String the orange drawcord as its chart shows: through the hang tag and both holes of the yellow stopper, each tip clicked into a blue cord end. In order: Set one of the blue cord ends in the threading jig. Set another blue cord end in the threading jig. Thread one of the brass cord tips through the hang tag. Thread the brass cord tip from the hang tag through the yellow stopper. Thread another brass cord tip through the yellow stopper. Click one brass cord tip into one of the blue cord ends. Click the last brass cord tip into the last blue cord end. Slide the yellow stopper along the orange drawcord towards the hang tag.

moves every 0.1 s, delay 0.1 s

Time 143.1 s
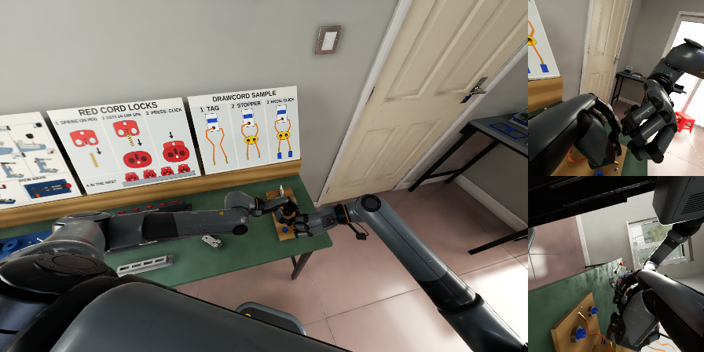C549 R529647320447573543421475445005t517531607i525562609m506544575r487540566e602606234 L527644324568560457439513422000t516459607i524450608m506456569r487459561e401595291 E515549

R501499499
R502498498 Lt501499499
R504496496
R506492494 Lt501500500
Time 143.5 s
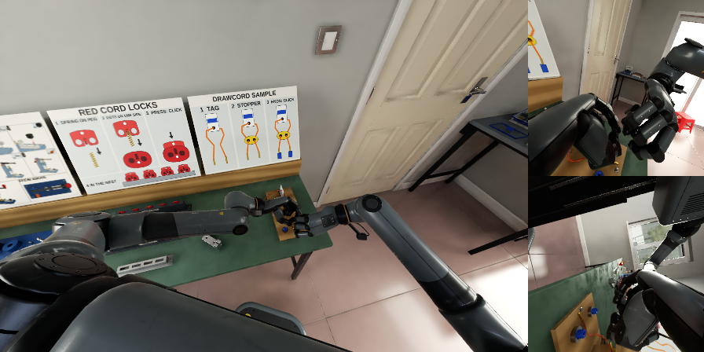C549 R530646320447573543421475445005t517531607i525562609m506544575r487540566e603606233 L527644324568560457439513422000t516459607i524450608m506456569r487459561e401595291 E515549

R510491493500501500500 L501500500502501501500
R514492494499504499500 L502500501504503503500
R520494496499508497500 L504501503508505505500
R526497498499513496500 L507502504511507508500
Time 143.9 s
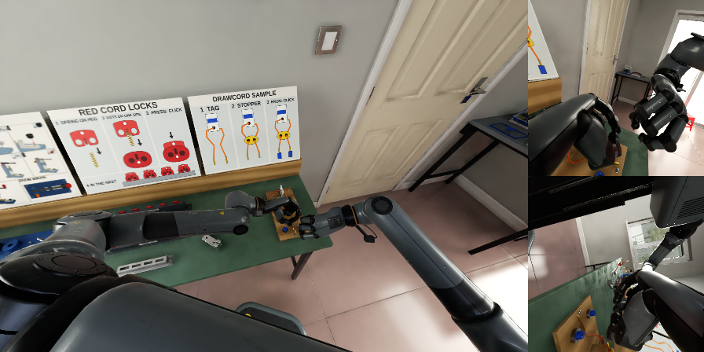C549 R535643317450574545418476448005t517531607i525562609m506544575r487540566e606603228 L528645324565564458437514424000t516460607i524450608m506456569r487459561e402595293 E515549

R529499502499516495500 L508502504513508510500
R528501505499518495500 L508501504514508510500
R524504510499518494500 L508502504514509510500i500500499e511495516
R520508516499518494500 L508502505514509510500e512493518
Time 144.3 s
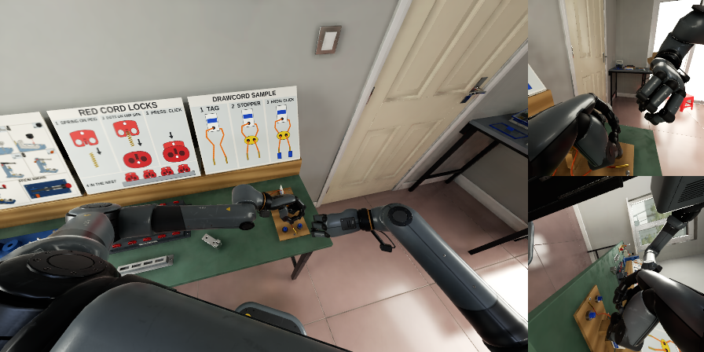C549 R548643319468578553406482470005t517531607i525562609m506544575r487540566e609600219 L530646326550579465426518435000t516460607i524450608m506456569r487459561e406594299 E515549

R516511522499518494500 L507503505514509511500
R514512525499518494500 L507503503514509511500i500501500
R513513526499518494500 L506502502514509510500
R512513526499519494500 L504503500514508510500
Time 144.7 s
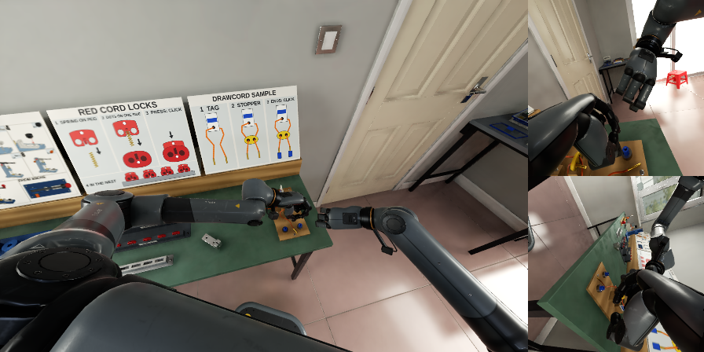C549 R556648328490582557401491496005t517531607i525562609m506544575r487540566e608601221 L533648328533592477415518451000t516460607i524449608m506456569r487459561e412591305 E515549

R512513526499518494500 L502503498514508510500
R511512525499517495500 L501503498514509510500
R510511521499515495500 L502503498513509510500
R507507515500510496500 L502504498513509510500
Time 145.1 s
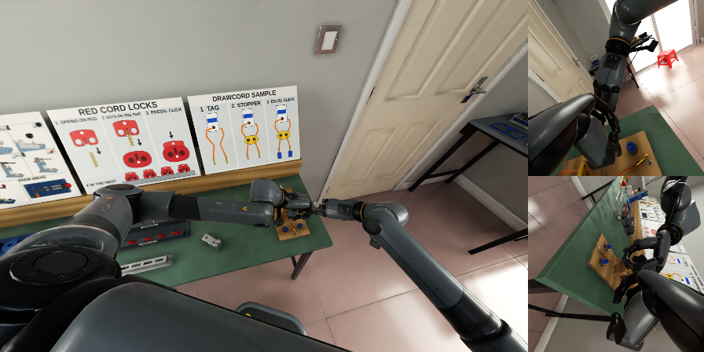C549 R562654339511583555402499522005t517531607i525562609m506544575r487540566e603607226 L533650328517598494407514466000t516460607i524449608m506456569r487459561e416590308 E515549

R503504508500506498500 L501504498512508509500
L501503499510506507500
L501502498506503505500
R500500500
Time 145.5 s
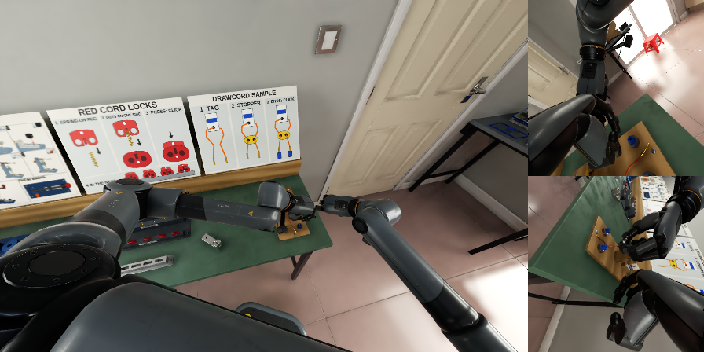C549 R564655342518583553404502529005t517531607i525562609m506544575r487540566e601608226 L534651328505599509403507477000t516460607i524449608m506456569r487459561e419590310 E515549

hold
hold
hold
hold
R496500497498499501500t500501500i500499500 L496498501498499499500t501501500i500499500
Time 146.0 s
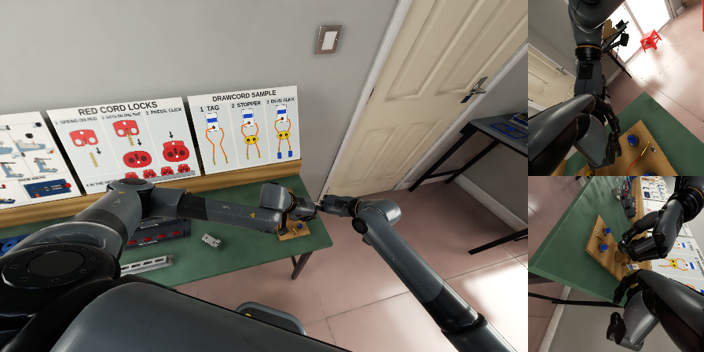C549 R564655342518583554404502529005t517531607i525562609m506544575r487540566e601608227 L534651328504599510403506478000t516460607i524449608m506456569r487459561e420590311 E515549

R490501494496498502500t500504499i500497499m500500499r500500499 L491497502496498497500t501505500i501494500m500500503r500500502
R480501489492496503500t500501500i500499500m500500501r500500501 L482494503493496495500t501509501i501489501m500500505r500501505
R472501484488494505500t500503499i500498499m500500499r500500499 L475492504489493493500t500509501i501489501m500500505
R467500481485493506500t500499500i500499500m500500501r500500501 L472491505487492491500t500506500i500494500r500500503
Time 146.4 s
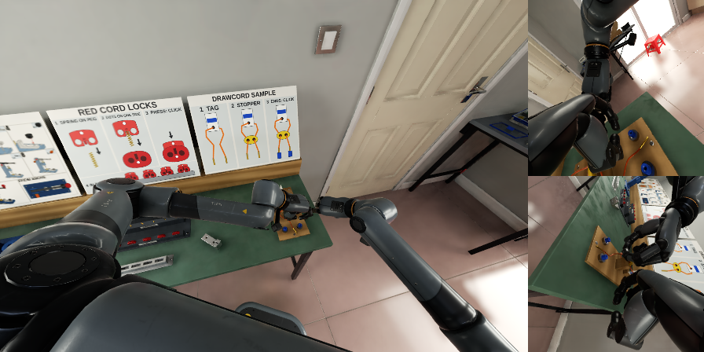C549 R557656338512587547403500525002t517533607i525560608m506544575r487540566e601608228 L528649329509600503404509473001t517466607i525441609m506456573r487460565e414588309 E515549

R466501480484492506500t500502499i500497499m500500499r500500499 L471490506487492490500i500498500
R466502480484492506500t500499501i500501501m500500501r500500501 L470490505486492491500t501500500
R466503480484493507500 L470491505486492491500
R467502481485493506500 L471492505487492491500
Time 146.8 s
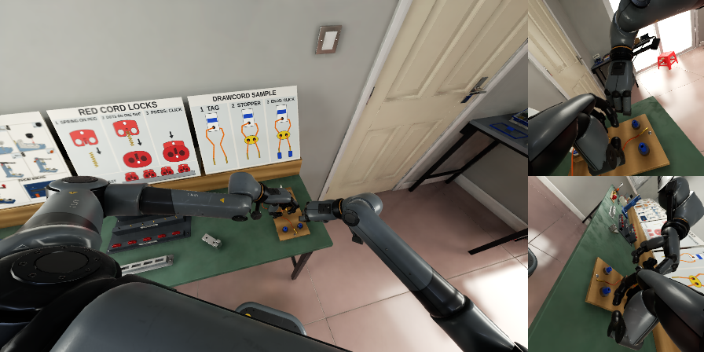C549 R540657328498597524401495514002t517533607i525559609m506544575r487540567e600608235 L515645330525595483411516457006t517470607i525438609m506456574r487460566e399577303 E515549

R470502483486493506500 L473492505488493492500i500501500
R477501487490495505500 L480494503491495494500
R486501492494497503500 L488496502494496497500
R494500496 L495498501497498499500
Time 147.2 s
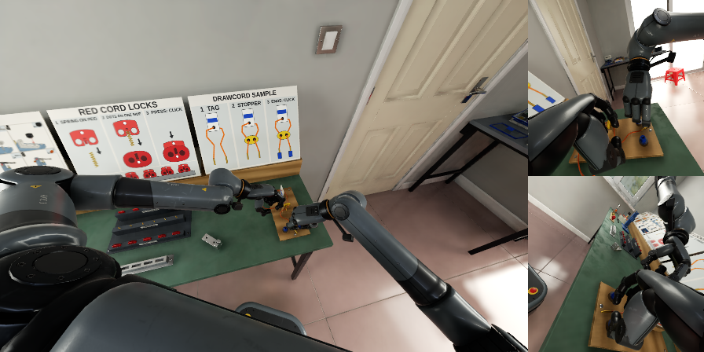C549 R530657322491599508401490507003t517533608i525560609m506544575r487540567e598609240 L506642332536589473417517447005t517469608i525438609m506456574r487460567e393568300 E515549

hold
R500500500499500500500
hold
hold
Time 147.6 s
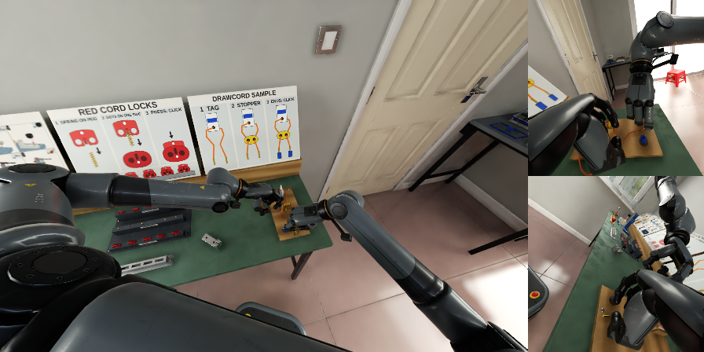C549 R530657321490599507401490507003t517533608i525560609m506544575r487540567e597609240 L506641332536589472417517446005t517469608i525438609m506456574r487460567e393568300 E515549

hold
R500504500
R500510499500499500500
R500513499
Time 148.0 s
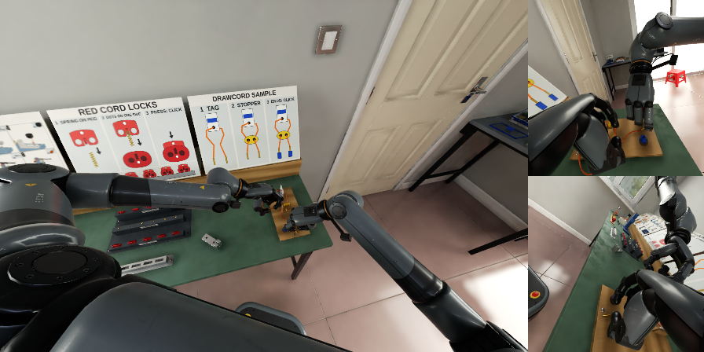C549 R530659321490599507401490507003t517533608i525560609m506544575r487540567e597609241 L506641332536589472417517446005t517469608i525438609m506456574r487460567e393568301 E515549

R500513499500499500500
R500511500
R500508500
R500505500
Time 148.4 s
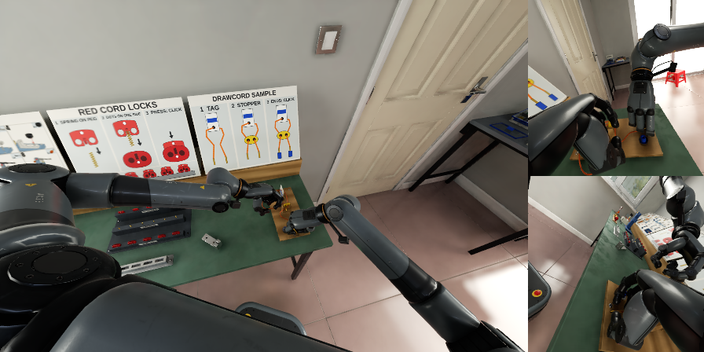C549 R530664321490599506401490506003t517533608i525560609m506544575r487540567e596610241 L506641332536589472417517446005t517469608i525438609m506456574r487460567e393568300 E515549

R500504500
hold
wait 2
Rt500505500i500495500
hold
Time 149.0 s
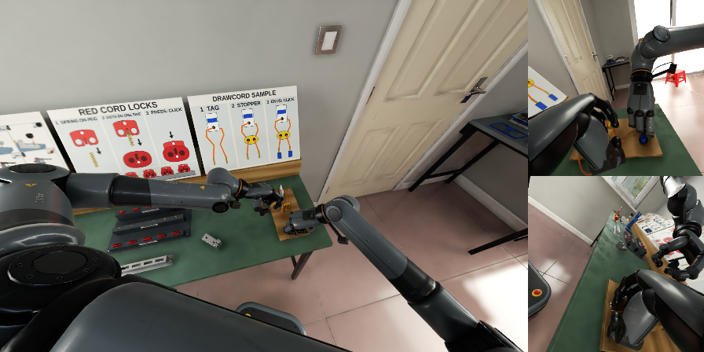C549 R529664321490599507401490506003t517533607i525560609m506544575r487540567e596610241 L506641332536589472417517446005t517469608i525438609m506456574r487460567e393568301 E515549

hold
Rt500503501i500496501
R501503499i500496501
Rt500503501i500496501
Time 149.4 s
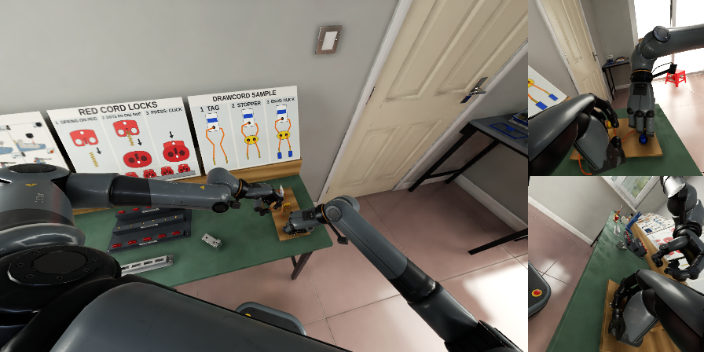C549 R529664321490599507401490506000t517538607i525553608m506544575r487540567e596610241 L506641332536589472417517446005t517469608i525438609m506456574r487460567e393568301 E515549

Rt500500499i500501500m500500499
Rt501503497i500499498m500500497r500500498
Rt501505496i500496497r500500497
Rm500500497r500500497
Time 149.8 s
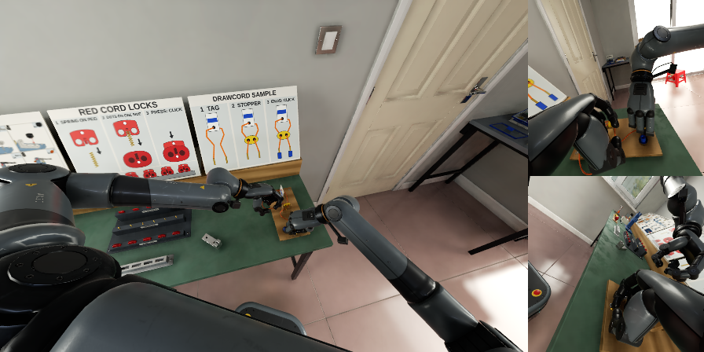C549 R529665321490599507401490506000t517538607i525553607m506544573r487540566e596610241 L506641332536589472417517446005t517469608i525438609m506456574r487460567e393568301 E515549

Rt501505498m500500497r500500497
Rm500500497r500500497
Rm500500497r500500497
hold
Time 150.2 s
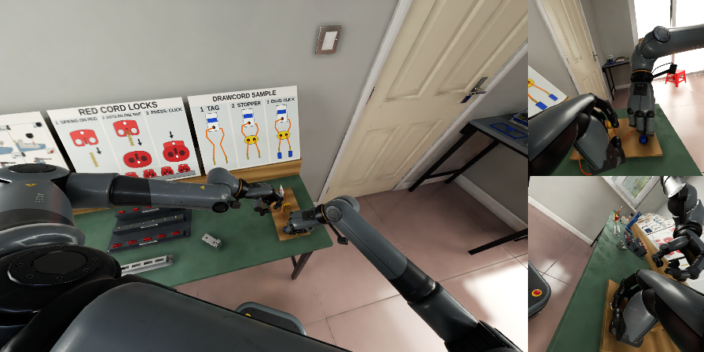C549 R529665321490599507401490506000t517538607i524553607m506544570r487540562e596610241 L506641332536589472417517446005t517469608i525438609m506456574r487460567e393568301 E515549

Rm500500497r500500497
R501502499
R501500499m500500497r500501497
R501497500
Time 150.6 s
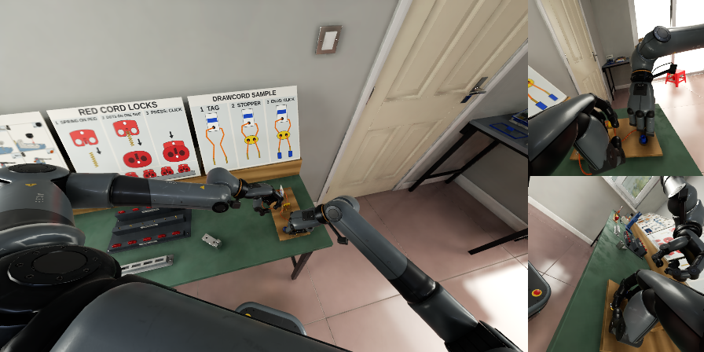C549 R529665321490599507401490506000t517538607i524552607m506544566r487540559e596610241 L506641332536589472417517446005t517469608i525438609m506456574r487460567e393568301 E515549

R501493500
R500490500t501506497i500495498m500501498r500501499
R500490500
R500490500502499501500e500500496 L502500500498500501500
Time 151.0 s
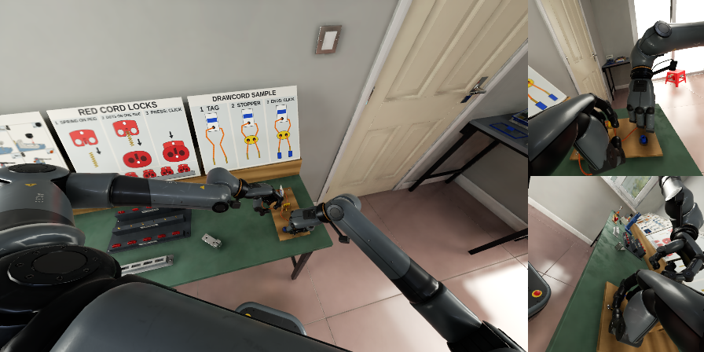C549 R530661321490599506401490506000t517540606i524550607m506545564r487542557e596610241 L506641332536589472417517446005t517469608i525438609m506456574r487460567e393568301 E515549

R500489499505499502500t501505498i500496498r500501500 L505500500494500503500
R501488498510499503500 L510500500490501506500
R502488498515499503500t501505498 L515499500487503508500e522493524
R502487498517499504500t501505498 L519498501486505507500
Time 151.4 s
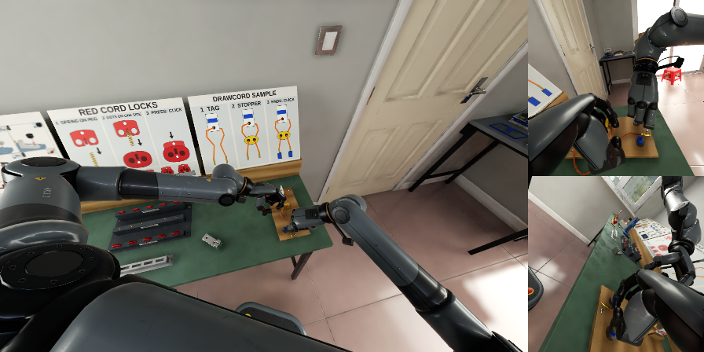C549 R530656321487597520401486502000t517540606i524550607m506545563r486543557e598610234 L510642331529587459415503447005t517469608i525438609m506456574r487460567e399566307 E515549

R502490499514499504500 L516498500489504504500
R501496499507500502500t501504498i500496498r500501499 L508498500494502502500
R499499499t501500500i500499500
Ri500500501m500500502r500499501
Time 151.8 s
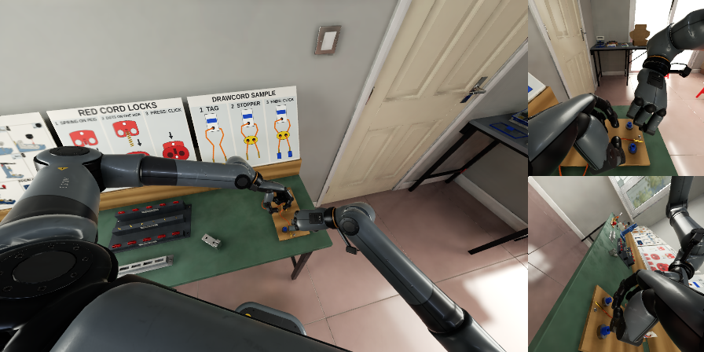C549 R530654321483593532402482500000t517540607i524551607m506545563r486543556e599610229 L514641331523583449413494450005t517469608i525438609m506456574r487460567e404567312 E515549

Rm500499503r500498503
Rm500499504r500498504
Rt500501499i500500499
R498501499498498499500t500500499i500501500m500500503r500500503
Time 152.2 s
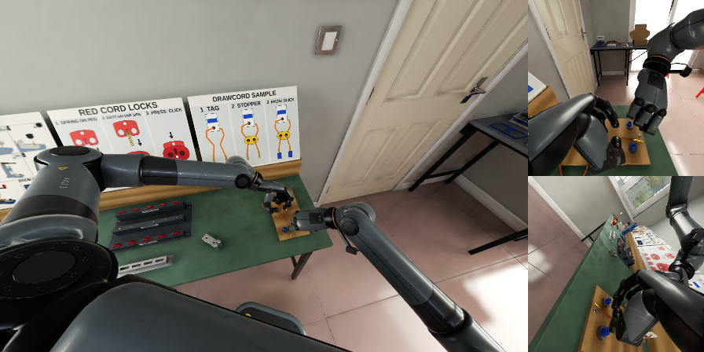C549 R530654321483593532402482500000t517539607i524551608m506544567r487541560e599610229 L514641331523583449413494450005t517469608i525438609m506456574r487460567e404567312 E515549

R496503499496495499500t500496500i501505500m500500505r500499504
R493505498493491498500t500494501i501508501m500500506r500499505
R491506498491488496500m500500505r500499505
R491507498489486495500m500500503
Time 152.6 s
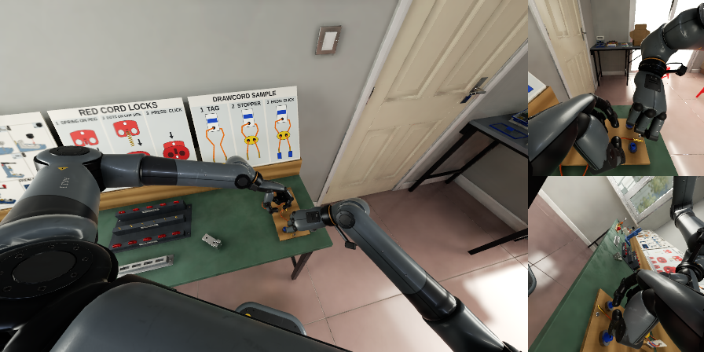C549 R527656320483596521402485490000t517534608i525558609m506544573r487540565e598609237 L514641331523583449413494450005t517469608i525438609m506456574r487460567e404567312 E515549

R490508497488485496500
R491506497490488497500
R494504498494492498500
R497503498497495498500
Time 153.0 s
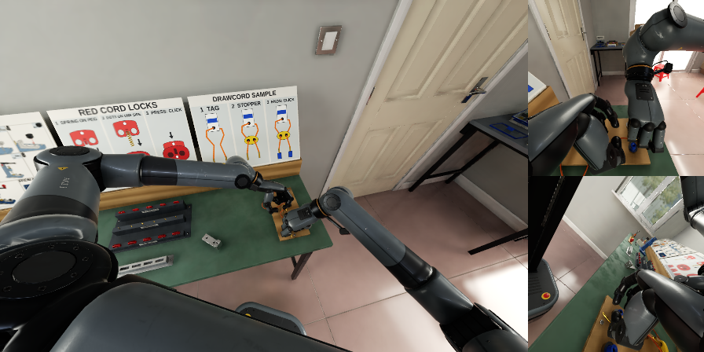C549 R524658318485599505404487474002t517533608i525559609m506544575r487540567e595608248 L514641331523583449413494450005t517469608i525438609m506456574r487460567e404567311 E515549

hold
R500500500499500500500
hold
hold
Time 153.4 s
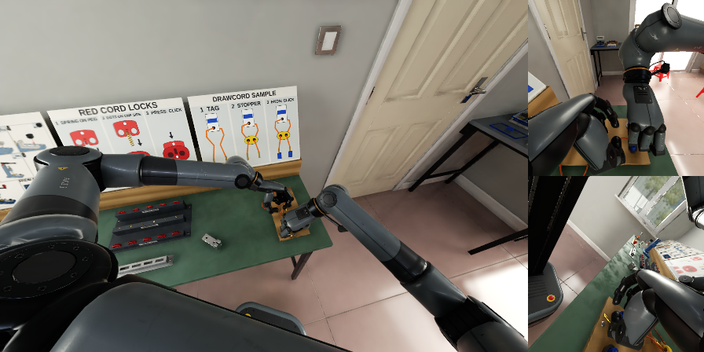C549 R524659318486599503405487473002t517533608i525559609m506544575r487540567e594608250 L514641331523583449413494450005t517469608i525438609m506456574r487460567e404567312 E515549

hold
hold
R500501499502503500500
R501502499505506500500
R501504499507510500500
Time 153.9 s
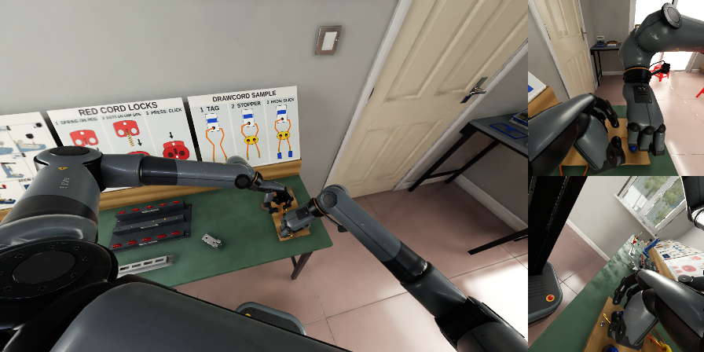C549 R524659318486599504404488474002t517533608i525559609m506544575r487540567e595608249 L514641331523583449413494450005t517469608i525438609m506456574r487460567e404567311 E515549

R500505499509514500500
R501506499510516501500
R501505499511516501500
R500505499510514500500
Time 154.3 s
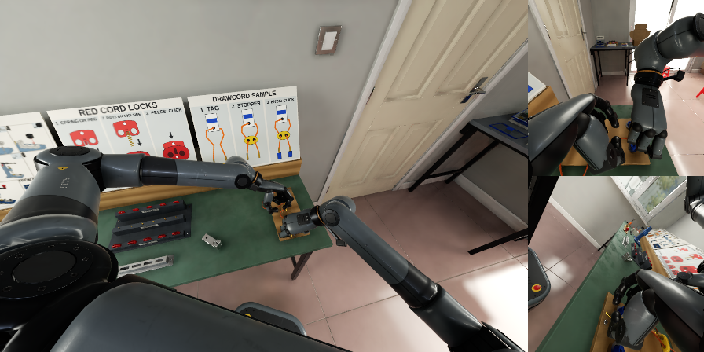C549 R524661318488598519401490491002t517533608i525560609m506544575r487540567e596610238 L514641331523583449413494450005t517469608i525438609m506456574r487460567e404567312 E515549

R500506499508511500500
R500507500505507500500
R500507500
R500505500501501500500
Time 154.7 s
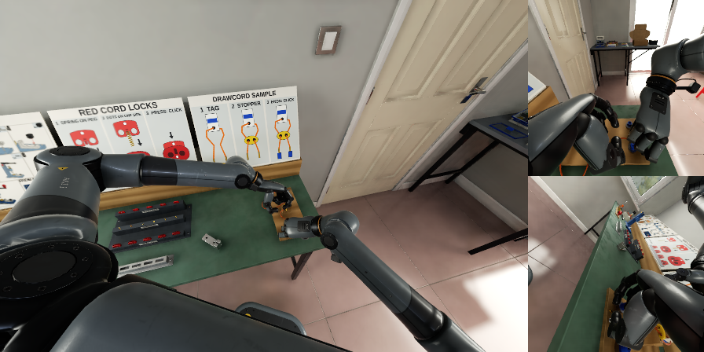C549 R524664319493594532401490507002t517533608i525560609m506544575r487540567e595613228 L514641331523583449413494450005t517469608i525438609m506456574r487460567e404567312 E515549

R500504500
R499504500
R498504500t500499501
R497504500
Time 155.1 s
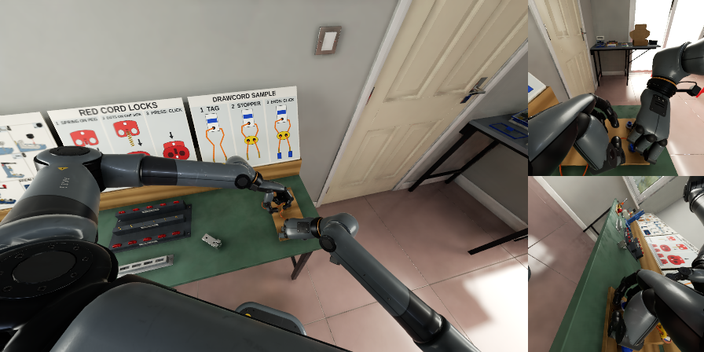C549 R524664319493594533401490508002t517534607i525560609m506544575r487540567e594614228 L514641331523583450413494450005t517469608i525438609m506456574r487460567e404567312 E515549

Rt501499501
hold
Rt501498502i500502501
hold
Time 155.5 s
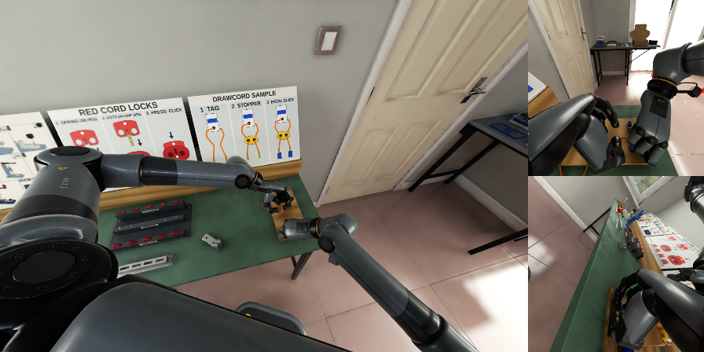C549 R523665319493594533401490508001t517534607i525559608m506544575r487540567e594614228 L514641331523583450413494450005t517469608i525438609m506456574r487460567e404567312 E515549

Rt500497502
Rt500501502i500498501
Rt500504501i500496501
Ri500495500
Rt500504500i499495500
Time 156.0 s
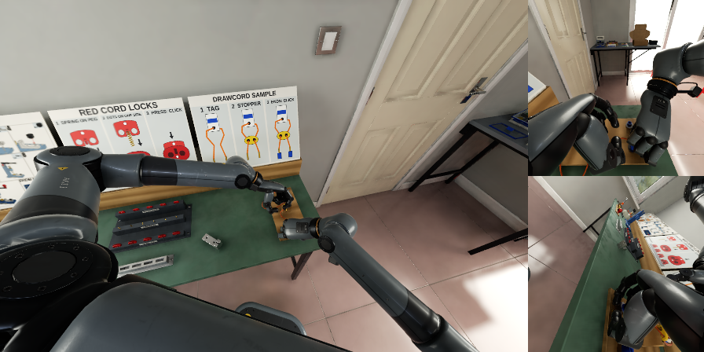C549 R523664319493594533401490508000t517535608i525558609m506544575r487540567e594614228 L514641331523583450413494450005t517469608i525438609m506456574r487460567e404567312 E515549

Rt500503500i499495500
Rt500503500
Rt500501500i500499501
Rt501501499i500499500
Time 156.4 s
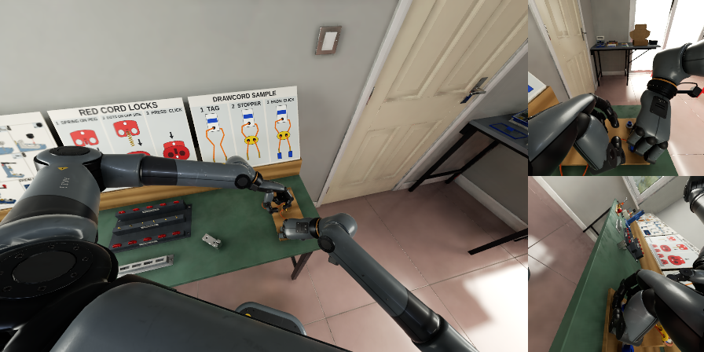C549 R523665319493594533401490508000t517539608i524552608m506544575r487540567e594614228 L514641331523583450413494450005t517469608i525438609m506456574r487460567e404567312 E515549

Rt501503497i500497498m500500497r500500497
Rt501504497i500496498
Rt501505497m500500497r500500497
Rt501505498m500500497r500500497
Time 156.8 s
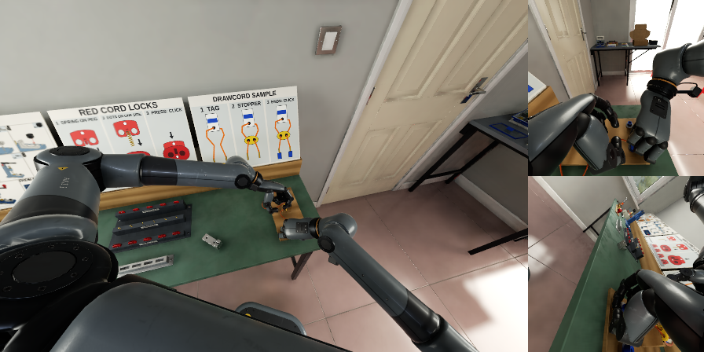C549 R523665319493594533401490508000t517538607i524552608m506544572r487540564e594614228 L514641331523583449413494450005t517469608i525438609m506456574r487460567e404567312 E515549

Rm500500497r500500497
Rm500500497r500500497
hold
Rm500500497r500500497 L501500500
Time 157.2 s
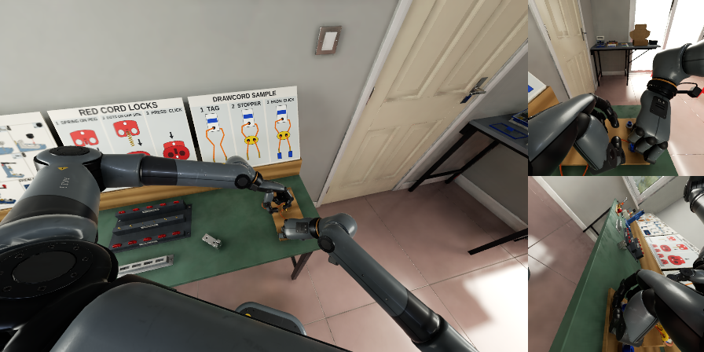C549 R523665319493594533401490508000t517539607i524552608m506544568r487540560e594614228 L514641331523583450413494450005t517469608i525438609m506456574r487460567e404567312 E515549

R501501500 L507499499501501499500
R501499500 L514498498502503497500
R501495500m500500497r500501499 L524496496503506496500
R500492501m500501498 L531495494504507495500
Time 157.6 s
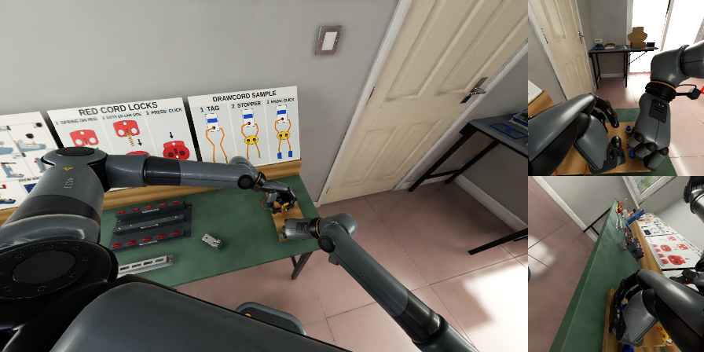C549 R523664319493594532401490508000t517538608i524552608m506544565r487540558e594614228 L519640330524584450411498454005t517469608i525438609m506456574r487460567e407569313 E515549

R500491500t501503499i500499500r500502500 L528495495503506495500
R500491500m500500502r500501501 L519496497502504496500
R501489500503499501500m500500503r500500502 L509498499
R503488500506498502500 L502499499501500499500
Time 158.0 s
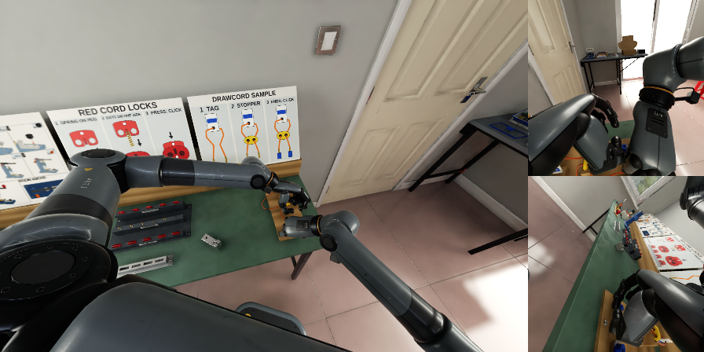C549 R523660319492594534401489507000t517539608i524552609m506544566r487542559e595613228 L528639329525584452408505460005t517469608i525438609m506456574r487460567e413572315 E515549

R506488499511497504500i500498499m500500502r500500502
R508487500515497506500
R510487500517497506500e509493478
R510487501518496506500e509492480
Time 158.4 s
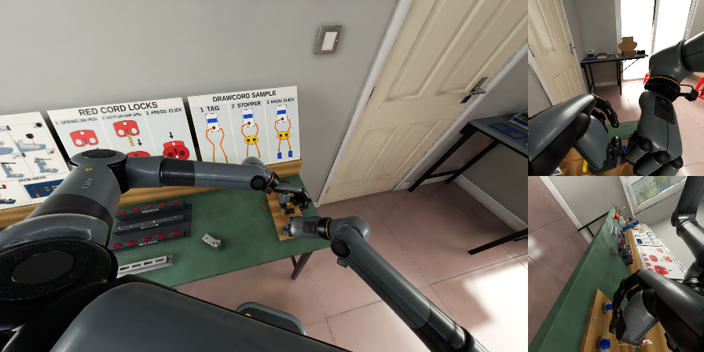C549 R526654320484584551402481499000t517539608i524552609m506544568r487542560e599610220 L528638328526584452409505460005t517469608i525438609m506456574r487460567e412572316 E515549

R509488501518496507500
R509488502517496507500t501503498i500497499
R508490501514497505500
R505493501510498503500i500498499
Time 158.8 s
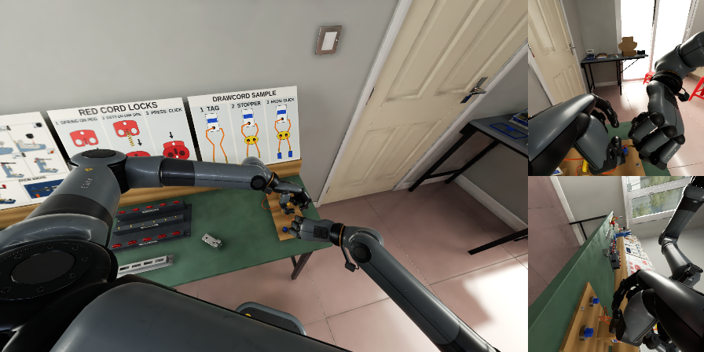C549 R530648321473567569404474488000t517539608i524552609m506544568r487542560e603606214 L528638328526584452409505460005t517469608i525438609m506456574r487460567e412572315 E515549

R502497500505499502500
hold
Rt501503499
hold
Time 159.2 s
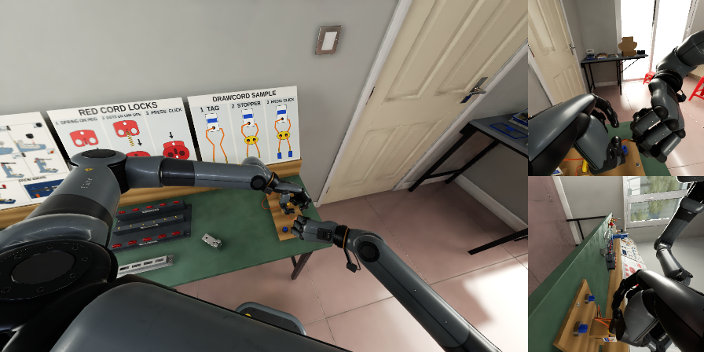C549 R530647321472564572405473486000t517539608i524552609m506544568r487542560e604605213 L528638328526584452409505460005t517469608i525438609m506456574r487460567e412572315 E515549

hold
hold
hold
hold
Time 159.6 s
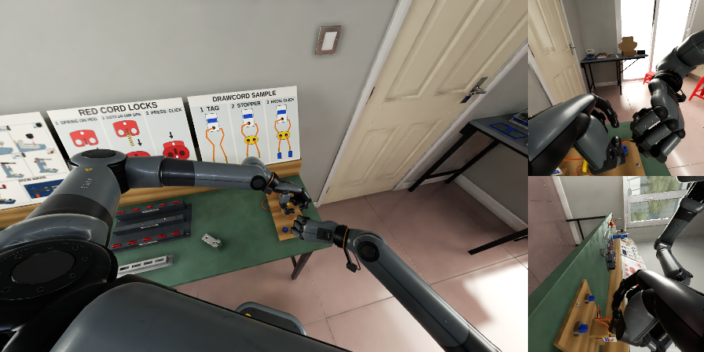C549 R530647321472564572405473486000t517539608i524552609m506544568r487542560e604605213 L528638328526584452409505460005t517469608i525438609m506456574r487460567e412572315 E515549

hold
hold
L501503498500501500500
L503507496499502500500
L504511495498502500500
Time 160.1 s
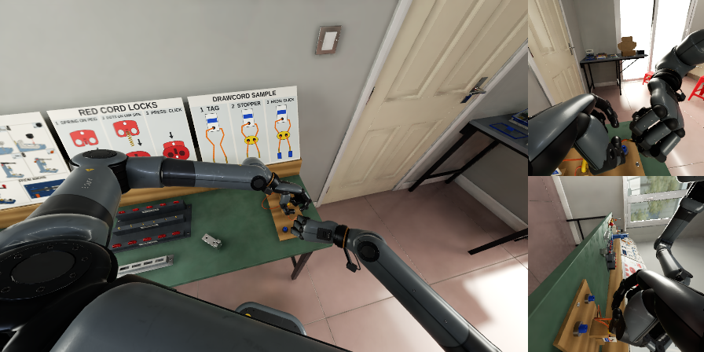C549 R530647321472564572405473486000t517539608i524552609m506544568r487542560e604605213 L529640328525584451408505461005t517469608i525438609m506456574r487460567e413573316 E515549

L504512495499502499500
L503510494
L502508495
L501505497
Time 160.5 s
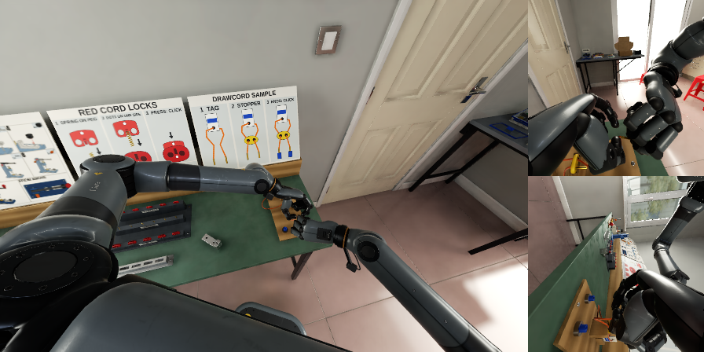C549 R530647321472564572405473486000t517539608i524552609m506544568r487542560e604605213 L530644325525583450407506463005t517469608i525438609m506456574r487460567e415576315 E515549

L501503498
hold
hold
L500500500
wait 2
L499500500t500496500i500505500
hold
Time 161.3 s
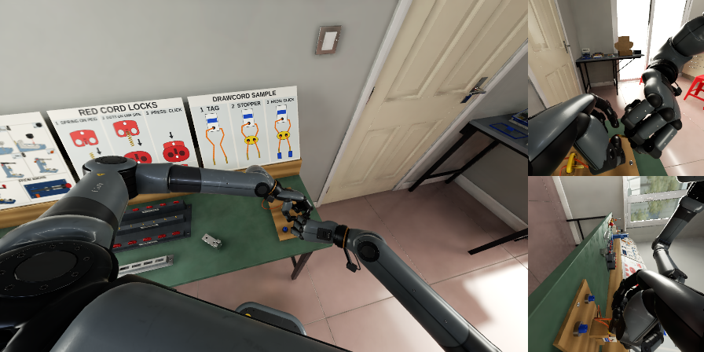C549 R530647321472564572405473486000t517539608i524552609m506544568r487542560e604605213 L530645325525583450407506463005t517469608i525439609m506456574r487460567e415576315 E515549

Lt500496500i500505500
Lt500497500i500505500
Lt500497500i500505500
Lt500497500i500505500
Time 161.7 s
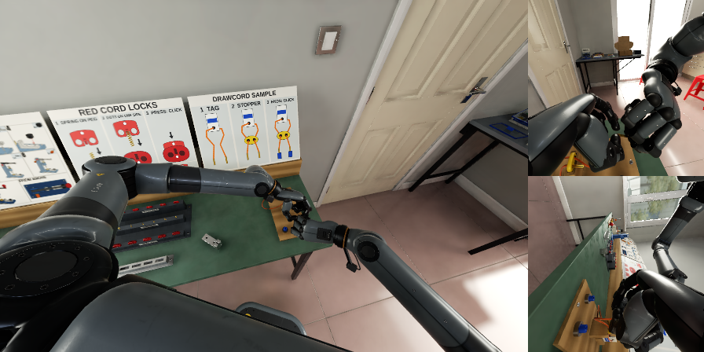C549 R530647321472564572405473486000t517539608i524552609m506544568r487542560e604605213 L530645325525583450407506463000t517464608i525446609m506456574r487460567e415576315 E515549

Lt500496500i500505499
Lt500496500i500505499
Lt500500499i500501499
Lt501497498i500504498m500500499r500500499
